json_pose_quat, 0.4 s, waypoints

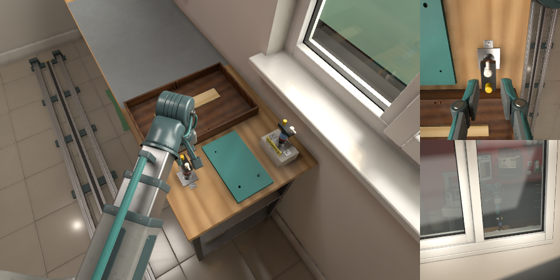R 312 470 966, 0 0 -100, -94 -34 0, 28. Base. Camera 316 92 1659, 10 52 -85, 98 -20 -1
{"arm": {"position": [0.312, 0.470, 0.966], "rotation": [0.001, -0.817, 0.576, 0.000], "gripper": 0.028}, "base": [0.000, 0.000, 0.000]}

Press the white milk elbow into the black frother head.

{"arm": {"position": [0.298, 0.449, 1.017], "rotation": [0.000, -0.813, 0.583, 0.000]}}
